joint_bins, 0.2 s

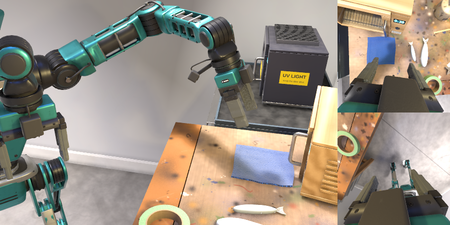R joints 114 2 -87 78 -67 98 -102, 405 64 200, 0 0 -100, 0 -100 0, 94. L joints -12 113 16 88 96 -74 40, 462 549 190, 36 24 -90, 55 -83 0, 83. Torso joints 126. Camera 1001 -11 605, -74 46 -48, 53 85 0

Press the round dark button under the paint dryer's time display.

128 128 128 128 128 128 128 255 130 128 128 129 128 127 128 255 128
